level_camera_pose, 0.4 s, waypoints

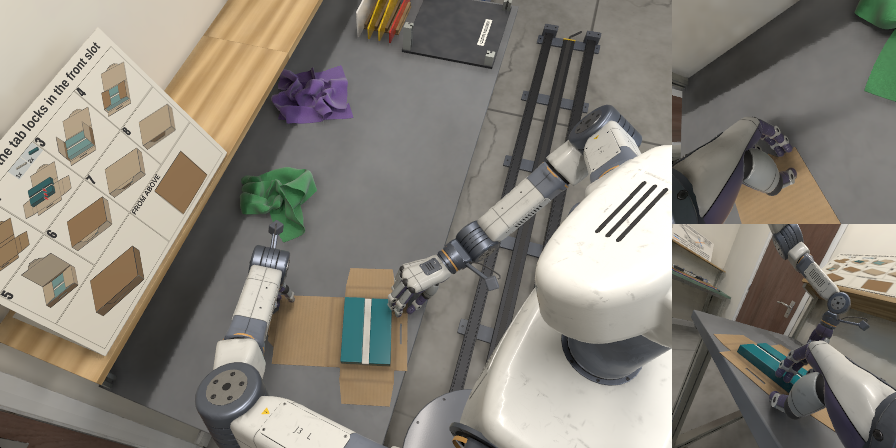R 53 1108 409, -46 80 -39, -78 -57 -24, 21, tips 18 28 124, 24 64 125, 6 64 125, -10 40 66, -21 39 60. L -224 1110 443, 41 91 -3, 91 -41 -7, 24, tips 15 -28 124, 24 -66 125, 7 -68 126, -10 -40 66, -21 -39 60. Base. Camera 1132, -8 86 50, 100 9 0
R513777352454580461422443476021t500500500i500500500m500500500r500500500l500500500 L444778361541591497591459493024t500500500i500500500m500500500r500500500l500500500 B500500500

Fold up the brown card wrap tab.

R512777352454580461422443476020t494502500 L445778361542591497590458493009i500501500m499506499l501500500
